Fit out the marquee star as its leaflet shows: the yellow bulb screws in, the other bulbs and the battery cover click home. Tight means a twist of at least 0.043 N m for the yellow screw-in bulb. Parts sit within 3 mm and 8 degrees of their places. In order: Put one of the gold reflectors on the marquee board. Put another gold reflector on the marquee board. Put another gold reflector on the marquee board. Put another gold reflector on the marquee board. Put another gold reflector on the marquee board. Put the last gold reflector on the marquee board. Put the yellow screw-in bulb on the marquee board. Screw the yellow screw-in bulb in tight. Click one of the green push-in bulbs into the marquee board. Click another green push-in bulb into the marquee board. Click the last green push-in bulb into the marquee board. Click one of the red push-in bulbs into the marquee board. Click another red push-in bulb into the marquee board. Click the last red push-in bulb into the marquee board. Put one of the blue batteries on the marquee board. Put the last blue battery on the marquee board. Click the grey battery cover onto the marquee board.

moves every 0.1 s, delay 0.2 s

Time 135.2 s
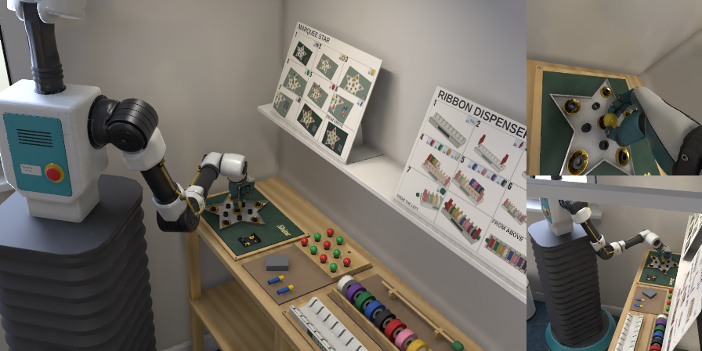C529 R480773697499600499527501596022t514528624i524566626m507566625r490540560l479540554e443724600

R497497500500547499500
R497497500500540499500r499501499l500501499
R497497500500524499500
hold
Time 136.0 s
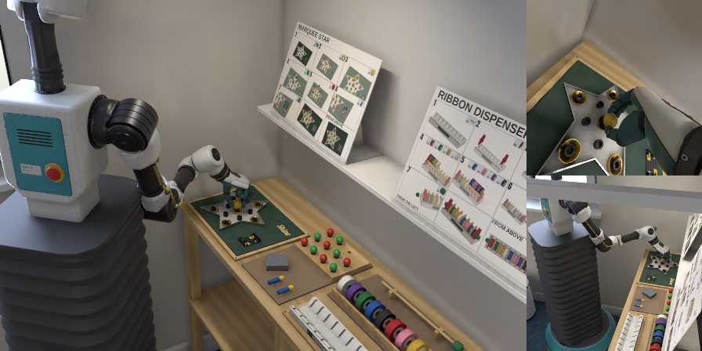C529 R480773697500600500591500540022t515529624i524566626m507566626r490542557l478542551e429722610

R498497500500501500500t500499500i500501500m500501500r500499501l500500501
R498497500500500500500t500497500i500503500m500503500
R498497500500496500500t500495500i500504500m500504500
R498498500500484500500t500493500i500507499m500507499r500499502l500500501
R500499499500470500500t500495500i500504499r500499504l501497503
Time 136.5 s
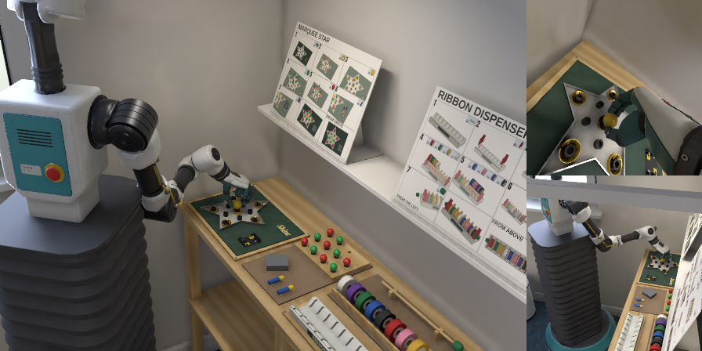C529 R480773697500600500592500540026t515527624i524568626m507568626r490542557l478542551e429722611

R500499498500459500500i500502500m500503500l501498503
R501498499500453500500r500501505l501497504
R500498499500450500500m500499500r500500505
R500498500501449500500l501499503
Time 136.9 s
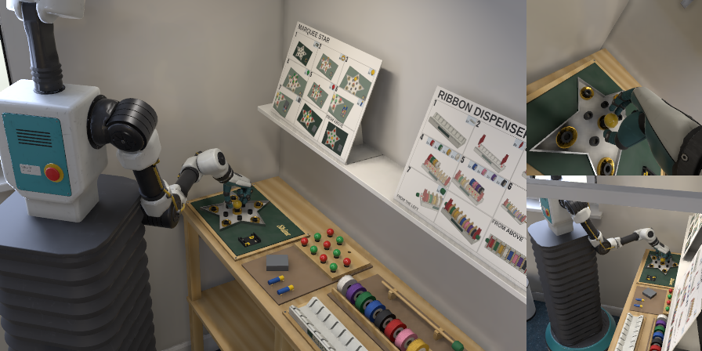C529 R479773697500600499572501569038t515521624i524573625m507574625r490540560l478540554e433724605

R500498500501449501500
R500498500500449501500r500500501
R500498500500449501500l500501501
R500498500500447501500
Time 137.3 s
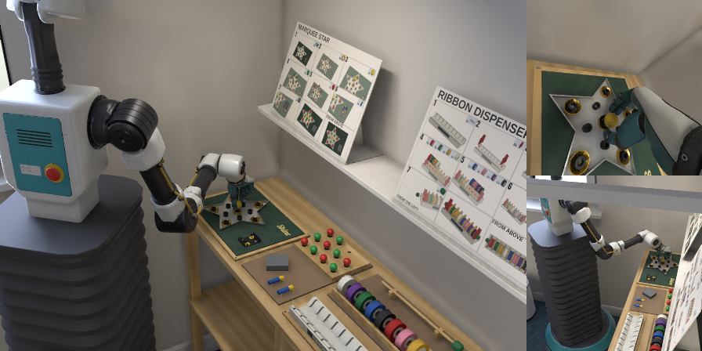C529 R480774697500600500512500599037t515521624i524573626m507573625r490541565l479538558e445723600

R500497501500448501500t500505500i499493500m500494500l500501502
R500497501500453501500t500501500i499498500m500499500l500500501
R499497500500459501500i500498500m500499500
R498497499500471501500t500508500i500494500m500495500
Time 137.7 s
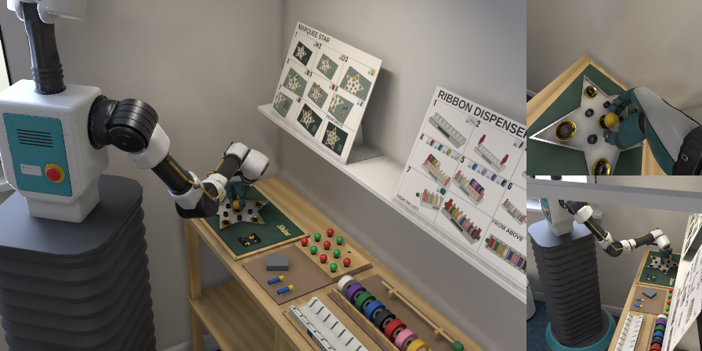C529 R480774697501600500444501583035t515522624i524572626m507572625r490541566l479539559e457715609

R498496499500485501500i500494500m500495500
R499497498499496500500t500503500i500494499m500495500
R499498498499503500500t500498500i500499499m500495500
R499498499500515500500t501504499i500495499m499498499
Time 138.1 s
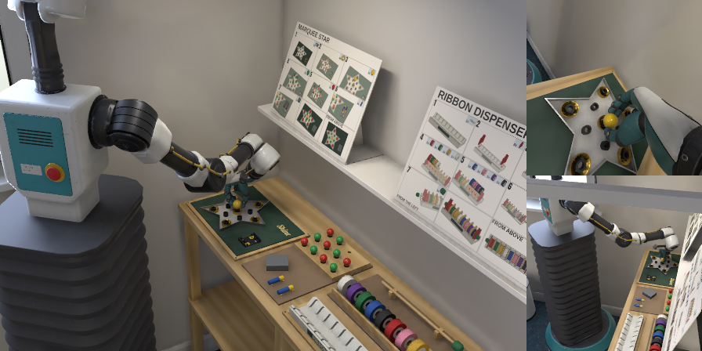C529 R480773697500600500416500554025t515527624i524567626m507567625r490541566l479539559e460705622

R499499499500529499500t501510498i499494499m499497499r500500498l500501498
R499499498500542499500t501514497i499493499m499497498r500500497l501500497
R499498498501550500500t501512497m500496498
R498498498501553500500i499492498m500495498r500500497l501501497
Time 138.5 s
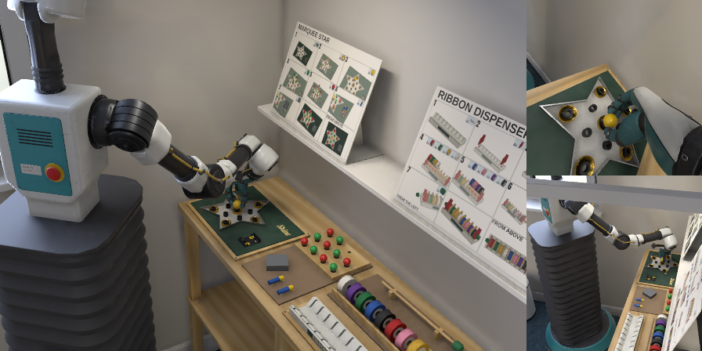C529 R480773697500600499427500568024t515527624i524565626m506565625r490541565l479539559e460710616

R498498499501553500500r500500497l501500498
R498498499500553499500l500500498
R497498499500552499500r500500497l500500498
R497498499500552499500
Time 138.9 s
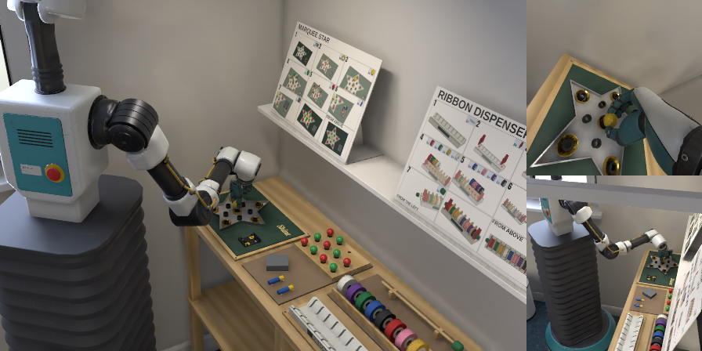C529 R480773697499600499487500599022t514529624i525566626m506566625r490541561l479540555e451721602

R497498500500552499500t503510498r500501497l500501498
R497498500500552499500
R497498500500548499500
R497498500500543499500t502507498i498493498m500496499
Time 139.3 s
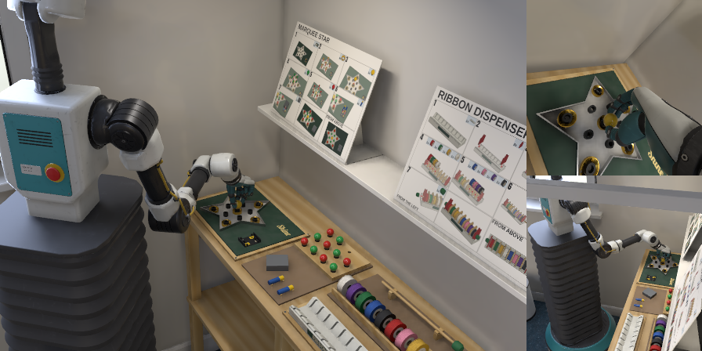C529 R480773697499600500555501584022t514529624i525566626m506566625r491541558l479540553e437724602

R498498500500528499500t500502499i499498499m500499499
R498498500500513499500t500499500i500501500m500501500r500500501
R498498500499501499500t500497500i501503500m500503500
R498498500499493500500t500495500i500505500m500505500
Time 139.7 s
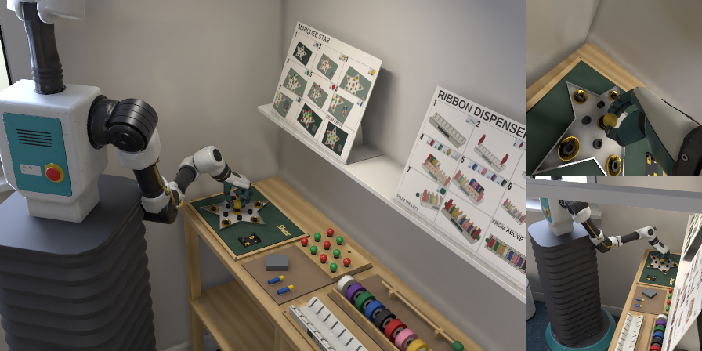C529 R480773697499600500591501542022t514529624i524566626m506566625r491541557l479540552e430722610

R499498500500480500500t501493500i500508499m500508500r500499503l500498502
R500498499500466500500i499505499r500498503l500499505
R500499498500456500500m500502500r499499506
R500498498500451500500i499499500l500500503
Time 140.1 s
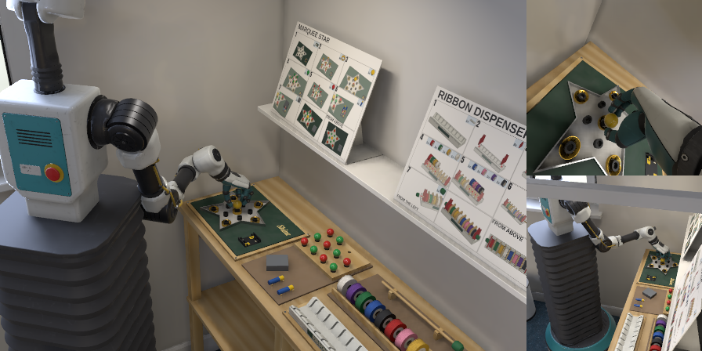C529 R479773697499600500587501550033t514524624i525571626m506571625r491541559l479540553e430722609

R500498499500449500500l500500502
R500498500501449500500r500500502l500500502
R500498500501449501500r500501502
R500498500500449501500
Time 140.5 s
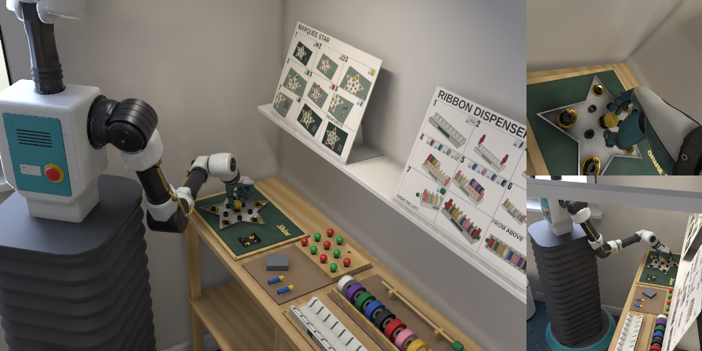C529 R480774696500600499540501592038t515521624i524573625m506573625r490540564l478539558e439724601

R500497500500448501500l501500501
R500498501500447501500
R500498501500448501500t500509500i500491500m500491500
R499497500500454501500t500502500i500499500m500499500
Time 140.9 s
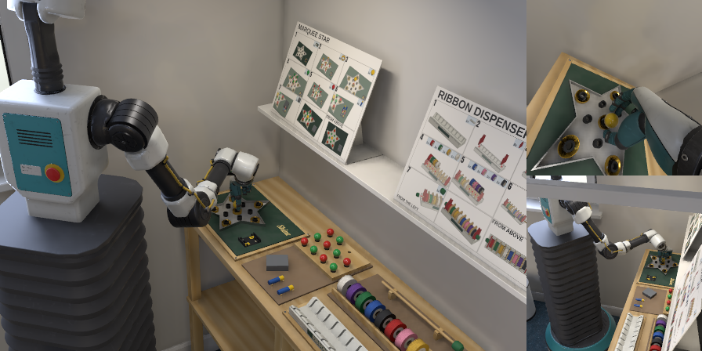C529 R480774697501600499472501596038t515521624i523573625m506573625r490540566l478539559e453720603

R499497500500462501500t500503500i500497500m500497500
R498497499500476501500t500503500m500495500
R498497499500489500500i501500500m500495500
R498498498499498500500i500501500m500495500
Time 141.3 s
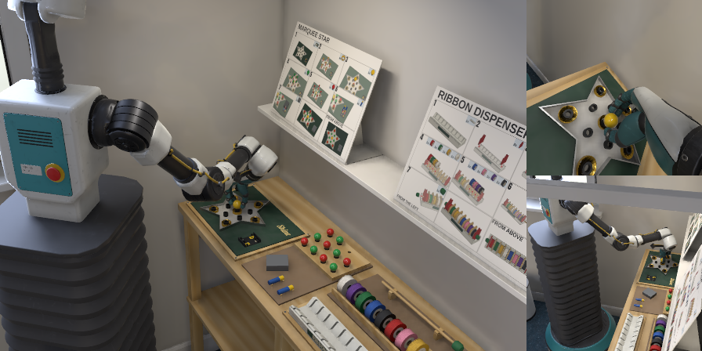C529 R480774697500600500421500561031t515524624i523570625m506570625r490541566l479539560e460708619

R499497498500505500500t500501500i500499500m500499500
R499498499500519500500t501505499i499496500m500497499r500500498l500500499
R499498498500534500500t501510498i499494499m500496498r500500497l500500497
R498498498500545500500t501511497m500495497
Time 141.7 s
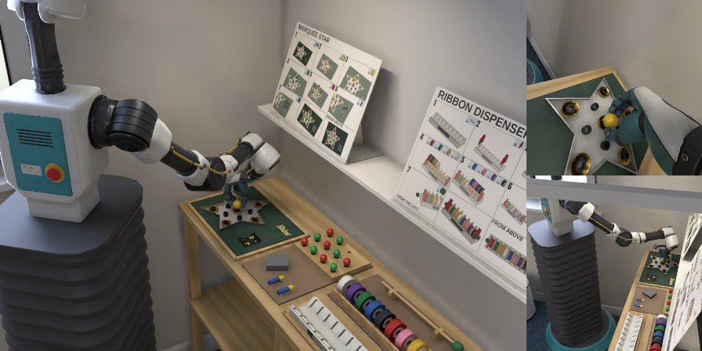C529 R480773697500600500417500555027t515526624i524569625m506566626r490541566l479539560e460705622

R498498498500551500500t501511498i500494499m500493498r500500497l501500497
R498498499501553499500r500500497l501501498
R498498499501553499500t502510498l501501498
R497498499501552499500r500500497l500500498
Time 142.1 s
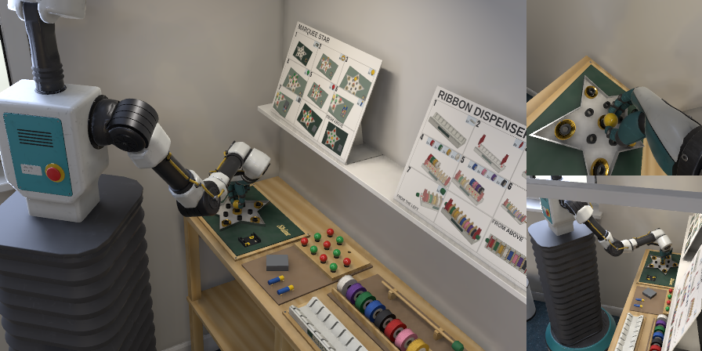C529 R480774697500600499458501591023t514529624i523567625m506566625r490540563l479539557e456717606

R497498499500552499500l500500498
R497498500500552499500
R497498500500552499500m500492497r500501497l500501498
R497498500500551499500
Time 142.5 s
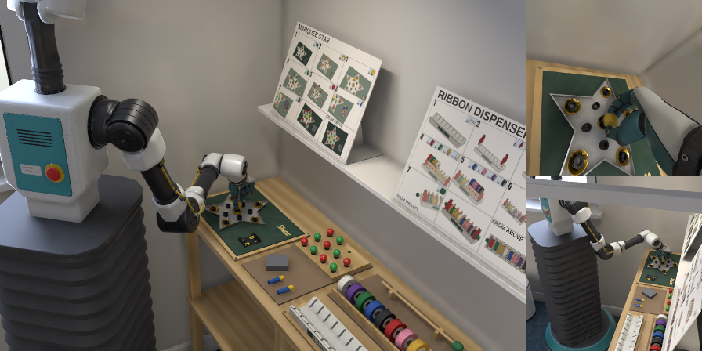C529 R480774697499600500527501596023t515529624i524567626m506566626r490540560l479540554e442724600

R497498500500548499500
R497498500500539499500r500501498l500501499
R498497500500522499500
R498497500
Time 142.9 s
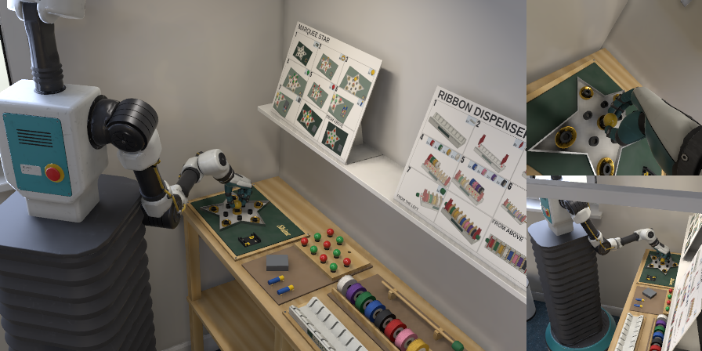C529 R480774697499600500582501557022t515529624i524567626m506566626r490541557l478541552e431723607

Rr499502499
hold
Rt502508498i499495499m500493498r500501500
Rt501503499i499498499m500497499r500499500
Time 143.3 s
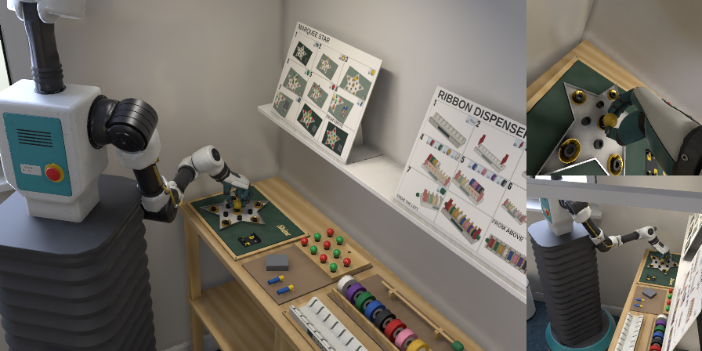C529 R480774697500600500592500540022t515529624i524567626m506566626r490542556l478542551e429722610

R498498500500501500500t500499500i500501500m500501500
R498498500500499500500t500497500i500503500m500503500r500499500
R498498500500495500500t500495500i500505500m500505500
R499498500500483500500t500493500i500506500m500507499r500500503l501498502
R500499499500469500500i500504500r500499504l500499503
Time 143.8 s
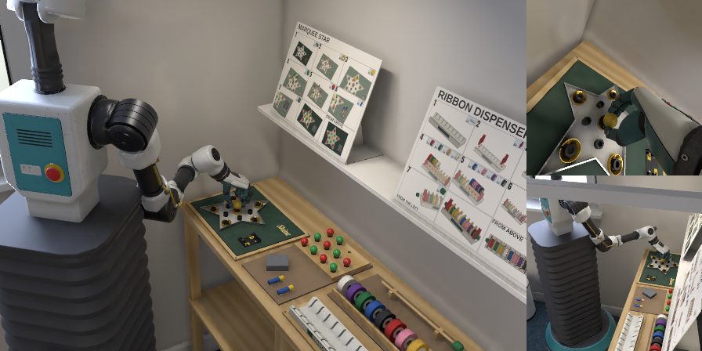C529 R480773697500600500591500541027t515527624i524569626m506568626r490542556l478542551e429722611

R500499498500457500500t500497500i500501500m500502499r500498508l500498506
R501498498500452500500r500499506
R501497499500451500500m500499500l500500502
R500498500500450500500r500500502l501500502
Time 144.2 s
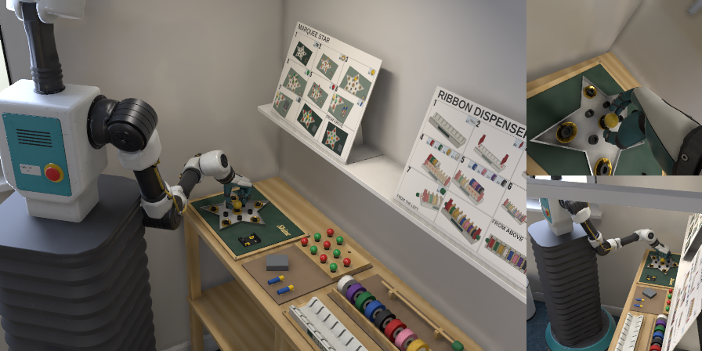C529 R479774697500600500565501576038t515521624i524573626m506574625r490540562l478540556e433724605

R499498500500449500500r500500502
R500498500500448501500
R500498500500448501500l500500501
R500498500500448501500
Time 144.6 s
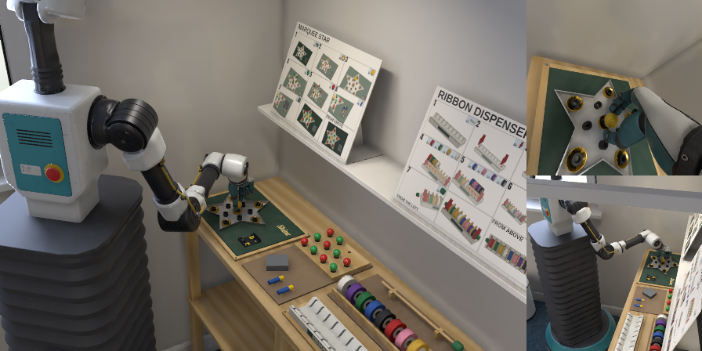C529 R480774697501600499502501600038t515521624i524573626m506573625r490540566l479539558e445723600

R500498500500447501500t500504500i500495500m500497500l500500501
R500497501500453501500t500506500i500494500m500494500
R500497500500460501500t500505499i499497499m500498499r500500499l501500500
R499497499500468501500t500504500i500494500m500495500r500499500
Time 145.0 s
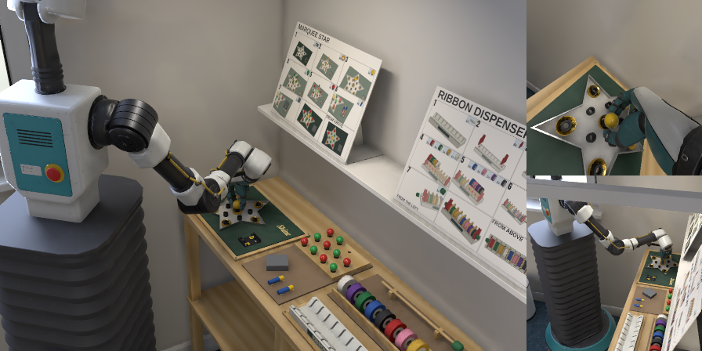C529 R480774697501600500436501577034t515522624i524571626m506572625r490540566l478539559e457715610

R498497499500480501500t500504500i500494500m500496500r500499500
Ri500501500
R499498498499501500500t500498500m500495500r500501500
R499498498499509500500t500504499i499495499m500499500
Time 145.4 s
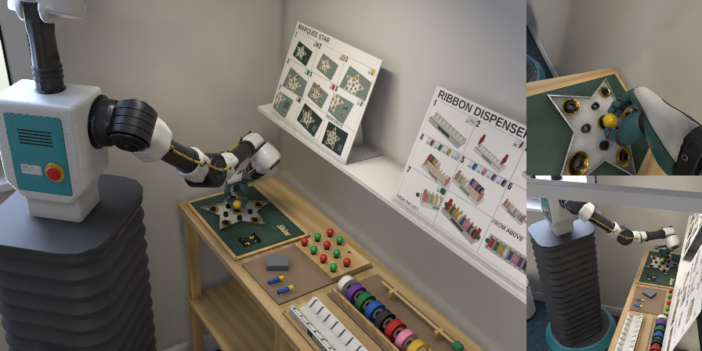C529 R480774697500600501413499549025t515526625i524566626m506566625r490540566l479539559e461703625

R499498498500521499500t501509498i499492499m500497499r500501498l500500498
R499498498500531499500t501510498i499491499m500497498r500500497
R499498498500541500500t501510498m500496498l500500497
R499499498501548500500t502511497i499492498m499495498r500500497
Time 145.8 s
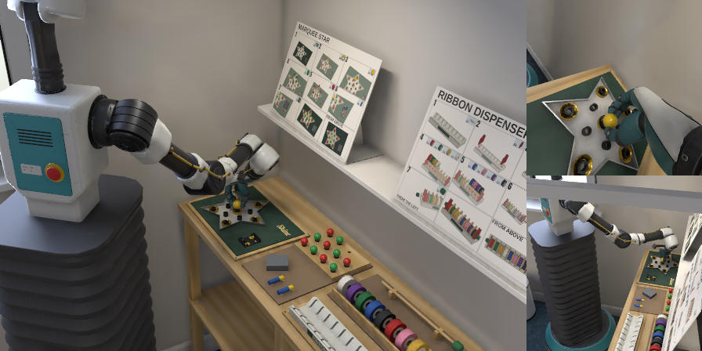C529 R480773697500600500423500564023t514527624i524566626m507565625r490541565l479539558e460707620

R498499498501552500500r500500497l501501498
R498498498501553499500r500500497l501501498
R498498499500552499500t502509498m500495498r500500497l500501498
R497498499500552499500
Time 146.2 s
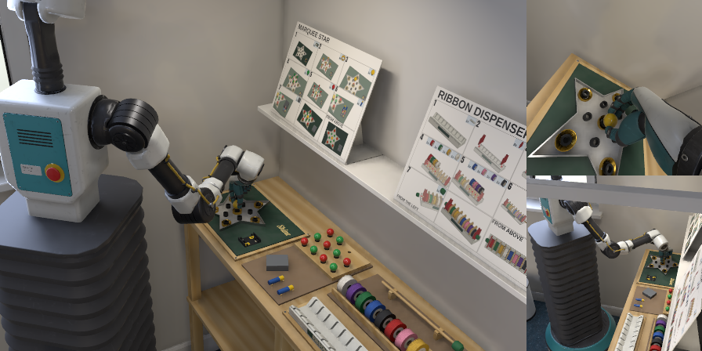C529 R480774697499600500477500597022t514529624i524566626m506565625r490540561l479540555e454719604

R497498499500551499500r500501497l500500498
R497498499501551499500
R497498499500551499500l500501498
R497498500500548499500
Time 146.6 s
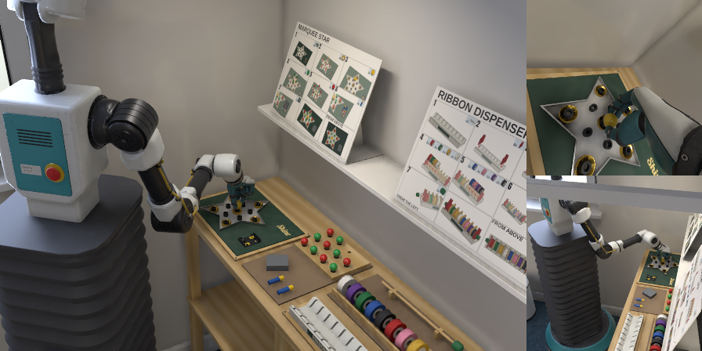C529 R480774697499600499545501589022t514529624i524566626m506565625r490541558l479541553e440724601

R497498500500544499500t502507498i499493498m500497499r500501499
R497498500500530499500t501503499i500497499m500499499l500499500
R498498500500516499500t500499500i500501500m500501500r500500501l500499501
R498498500500503500500t500497500i500503500m500503500r500499501
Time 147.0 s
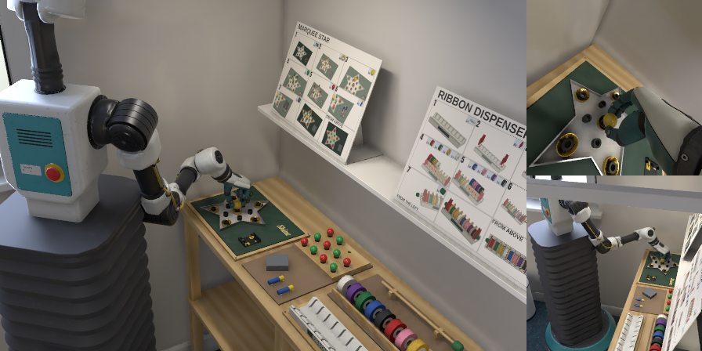C529 R480774697499600500589500546022t514529624i524566626m506565625r490542557l478542552e431723608

R498498500500494500500t500495500i499505500m500505500
R499498499500480500500t501493500i499508499m500507500r500499502l500500502
R499498499500467500500i500505499m500506500r500498503l500500503
R500498499500457500500i500502499m500502500r500500506l500499503
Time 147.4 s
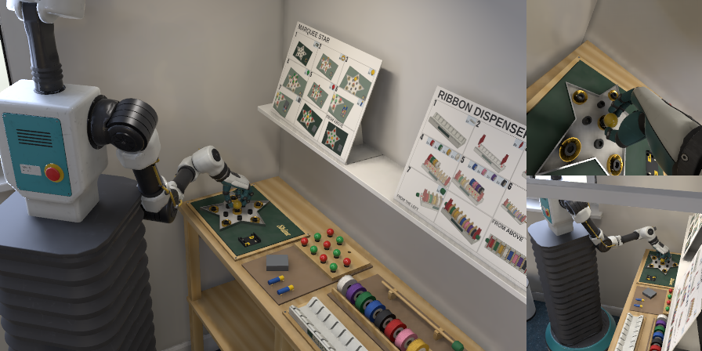C529 R479774697500600500589500545030t514525624i524570626m506569625r491541558l478541553e430722610

R500498499500452500500i500499500r500500504l500500502
R501498499500450500500l500500502
R500498500500450500500r499500502
R500498500500450500500r499500503l501499503
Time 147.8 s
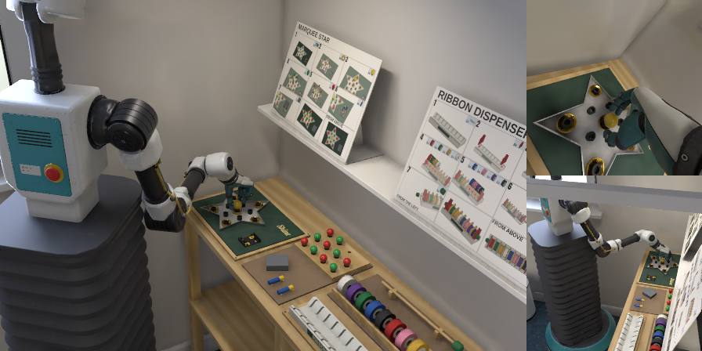C529 R480774697500600499549501587038t515521624i524573625m506573625r491540563l478540556e436724602

R500498500500449501500r500500502l501500502
R500498500500448501500
R500498501500447501500l500499501
R499498501500448501500t500504500i500496500m500496500l500499501
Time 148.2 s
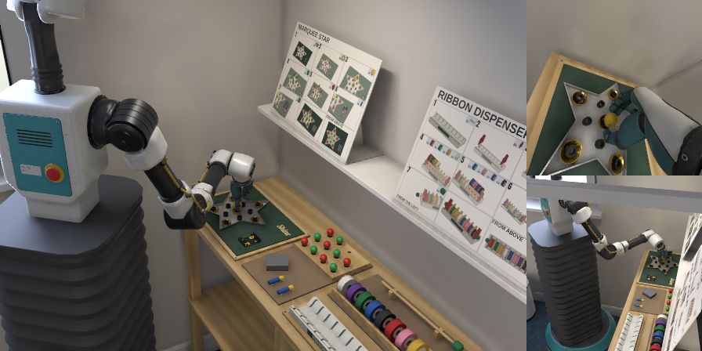C529 R480774696501600499483501599037t515521624i523573625m506573625r490540566l479540559e449722601

R499497500500453501500t500511500i500489500m500489500
R499497500500460501500t500508500i500492500m500493500
R499497499500470501500t500503500i500498500m500499500l500500499
R499497499499482501500t501506499i499498499m500500499r500500498l501500498
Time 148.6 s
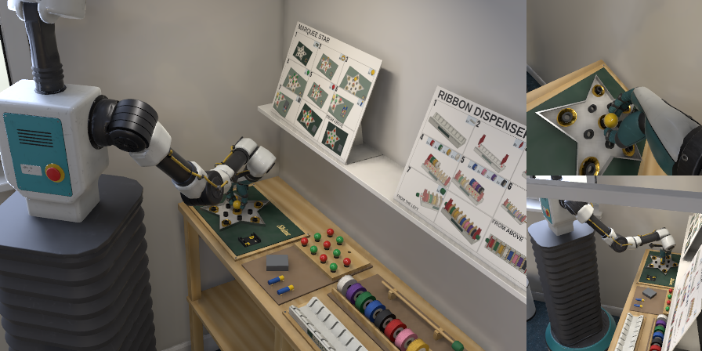C529 R480774697501600500425500566026t515526624i524567626m506567625r490540566l479539560e459711615

Rt501509497i499497498m500498498r500500497l501500497
R499497499500501500500
R499498498500510499500t500510498i500493499m500495499r500500497l501500497
R498498498500522499500r500500497
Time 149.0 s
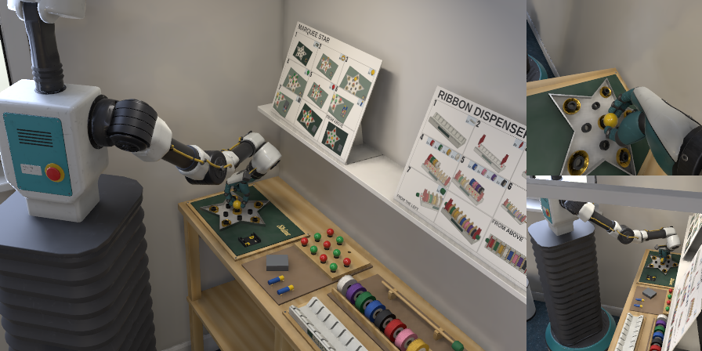C529 R480774697500600500413500549024t516528624i523567625m506566624r490540563l479539557e461702626

R498498498500532500500i499493499l500500498
R498498498501542500500r500500497l500500498
R498498499501549500500l500500498
R498498499501553500500t502510497r499501497l500501498
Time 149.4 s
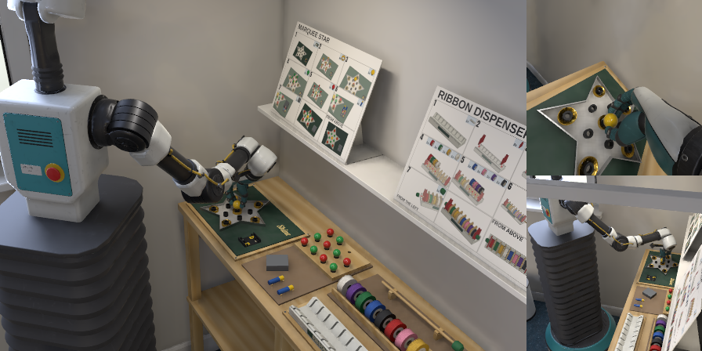C529 R480774697500600499432500574023t514528624i524566626m506565625r491540560l479539555e459710616

R498498499500553500500
R498498499500553499500
R498498499501552499500r500501499l500501499
R498498499501552499500
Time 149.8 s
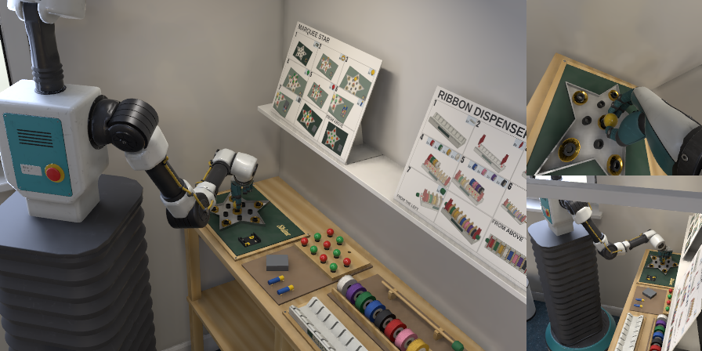C529 R480774697499600499496501600022t513529624i524566626m506566625r490540558l479540552e451721602

R498498500500551499500t505509498m500494498r500501499l500501499
R498499500500551499500
R498499500500548499500
R498500500500543499500t505508498r500502499
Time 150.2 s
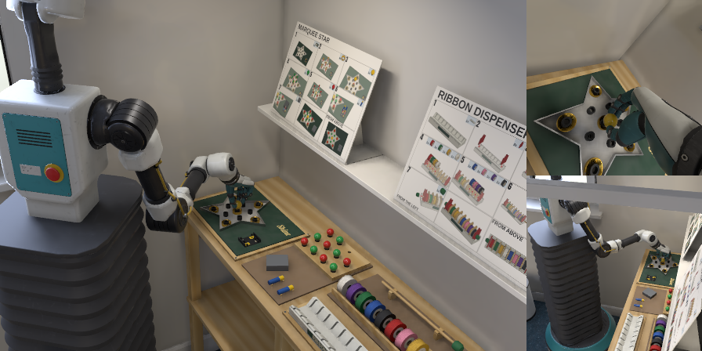C529 R480773697499600500561501579021t513530623i524565625m506566625r490541557l478541551e437724602

R498500500499528499500
hold
hold
Rt507508498
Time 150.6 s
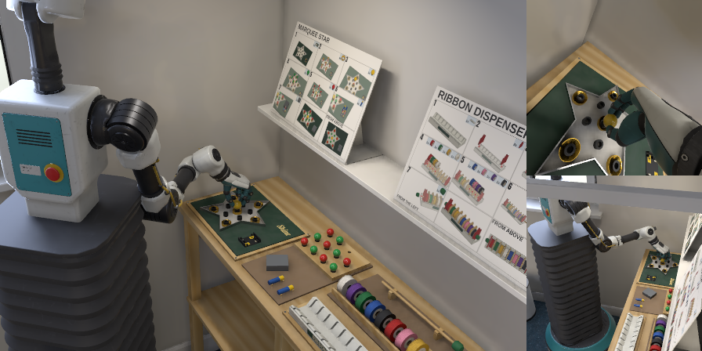C529 R480773697500600500591500542020t513530623i524564625m506565625r490543556l478541551e430722610

R498500499500501500500
hold
hold
hold
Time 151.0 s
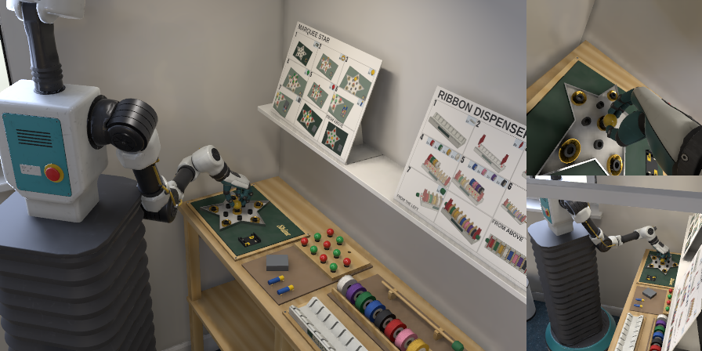C529 R480773697500600501591500541020t513530623i524565625m506565625r490543556l478541551e430722611

Rt503504499i500498499m500497499
Rt499500500i500499500m500499500
Rt499498500i500502500m500502500
R498499499t499496500i500504500m500504500
Rt500493500i500508500m500507500r500499502l500499501
Rt501493501i500508500m500507500r500497503l501497503
Ri500505500m500504500r500498506l501498505
Ri500501500r500499504l500499503
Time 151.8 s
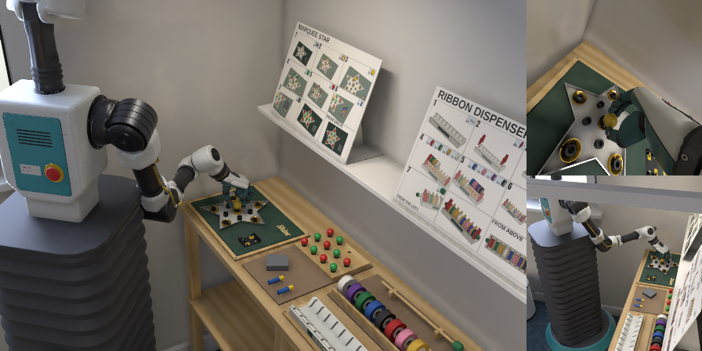C529 R479774697500600500591500540029t513526623i524569625m506570625r490543556l478541551e429722610

R499497500t501499500l500500502
R499495500r500500502l500500502
R499490500
R499486499r500500502
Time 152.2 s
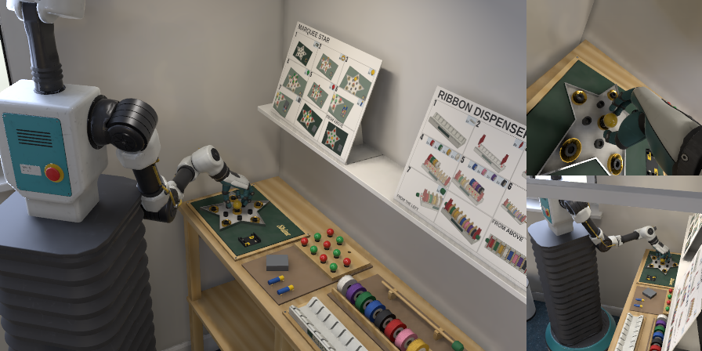C529 R479773697500600500591500540038t514521624i524574625m506574625r490541561l478539556e429722611

R503482496500499500500t500502500m500499500r500500503l501500503
R510478490500497500500t501506499i499498500m500497499r500500502l501500501
R522481477499493500500t500501500i499500500m500499500r500500502l500500502
R536489463499487500500t500505500i500497500m500498500r499500500l500501500
